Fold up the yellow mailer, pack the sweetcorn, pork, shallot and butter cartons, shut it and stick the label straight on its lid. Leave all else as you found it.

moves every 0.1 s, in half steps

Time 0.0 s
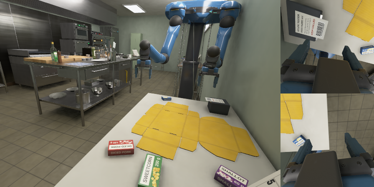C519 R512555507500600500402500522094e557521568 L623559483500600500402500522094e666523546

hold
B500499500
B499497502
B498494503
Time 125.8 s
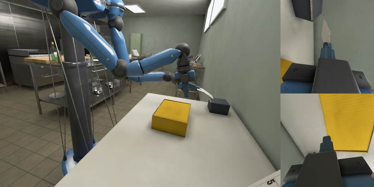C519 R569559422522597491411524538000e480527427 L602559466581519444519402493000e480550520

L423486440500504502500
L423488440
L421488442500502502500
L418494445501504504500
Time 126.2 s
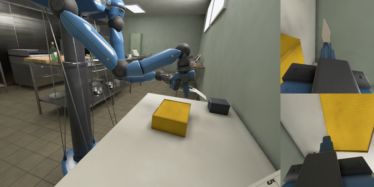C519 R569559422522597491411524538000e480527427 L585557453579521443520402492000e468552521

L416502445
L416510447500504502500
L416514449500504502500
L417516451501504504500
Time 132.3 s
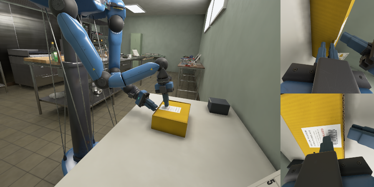C519 R546576431523597491410525537000e457544430 L530584435574533442532406487012e451552540

R485444458494500489500 L466474561
R479444449494500487500 L465470571
R481444446493500485500 L465468571
R483444446493500485500 L465470571
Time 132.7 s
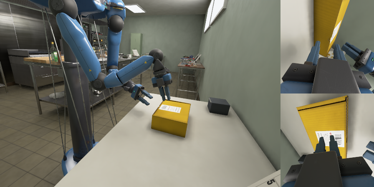C519 R542563421533593487414536535023e452546427 L522577450574533442532406487040e443547555

R483444446493502485500 L470472564
R483444446493502485500 L482482539
R483448450494500487500
R491468469494500491500
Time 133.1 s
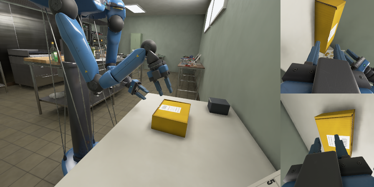C519 R538551409544588482419547534040e449547424 L518573459574533442532406487040e438542564

hold
R500500500500500500500
hold
R500500502
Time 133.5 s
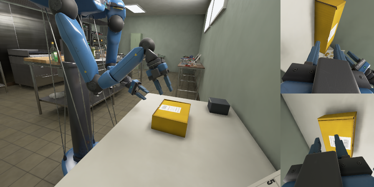C519 R538550408545587482419549534040e448547424 L518573459574533442532406487040e439543564

hold
hold
R507520531504500510460
R513542563507500517500
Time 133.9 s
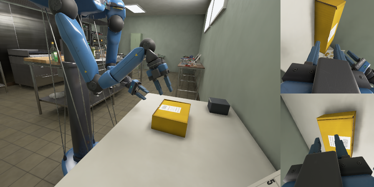C519 R539552411542589483418546534040e450547425 L518573459574533442531406487040e439543564

R514548573507500519500
R514546573508498521500
R514548571510498521500
R511554563509500517500
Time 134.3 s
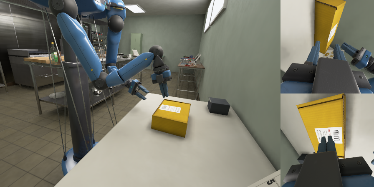C519 R542563427528595488412530536000e455544429 L518573459574533442532406487040e439543564

R507566541506500511500
R504572522
R499556508502500502500
R498534502
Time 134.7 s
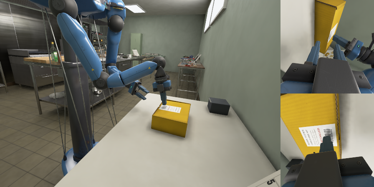C519 R543577433522597491410524537000e454545430 L518573459574533442532406487040e439543564

R500522500
R500518500
hold
hold
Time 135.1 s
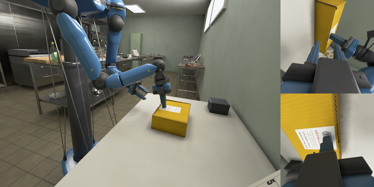C519 R543580433523597491410524537000e453545430 L518573459574533442531406487040e439543564

R500506498
hold
R500502498
R500484498
R497462494500500500540
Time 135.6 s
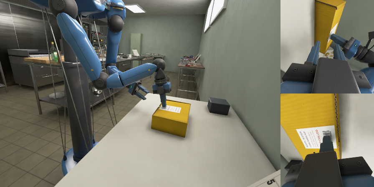C519 R543578433522597491410524537000e454545430 L518574459574533442532406487040e439543564

R486448468497500492500
R476444441494500487500
R470442428493500485500
R469442426493500485500
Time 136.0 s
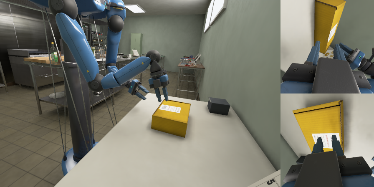C519 R538565420532594487413534536035e449547427 L518573459574533442531406487040e439543564

R469444426493500485500
R471444426493502485500
R472444428491502485500
R473448434492500487500
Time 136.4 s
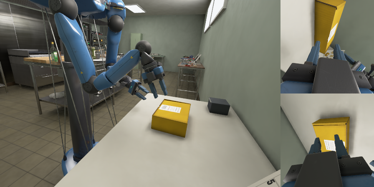C519 R531552404543589483418546534040e443549423 L518573459574533442532406487040e439543564

R483468460497500492500
R494490487
R500500500498500500500
hold
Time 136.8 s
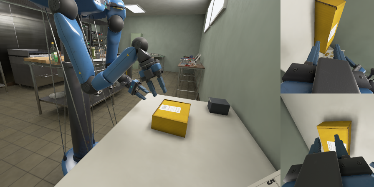C519 R530550401545587482419548533040e442549422 L518573459574533442531406487040e439543564

hold
hold
hold
hold
R498498500
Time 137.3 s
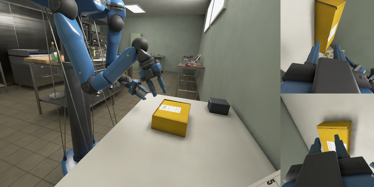C519 R530550401545587481419548533040e442549422 L518573459574533442531406487040e439543564

hold
hold
hold
hold
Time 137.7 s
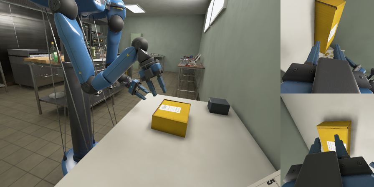C519 R529550401545587481419548533040e442549422 L518573459574533442531406487040e439543564

hold
hold
R500500500
hold
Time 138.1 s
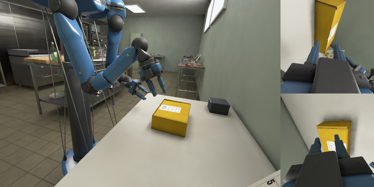C519 R529550401545587481419548533040e442549422 L518573459574533442531406487040e439543564

done
